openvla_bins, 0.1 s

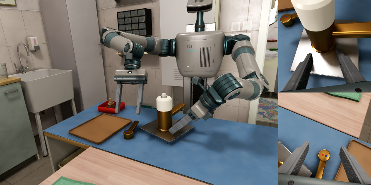R -44 72 739, -8 96 -25, -97 -1 26, 74. L 150 140 765, -52 61 59, 56 -28 78, 57. Base. Camera 400, -6 -95 -30

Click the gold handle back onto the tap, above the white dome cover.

129 137 131 129 131 129 147 128 128 128 128 128 128 115 128 128 128
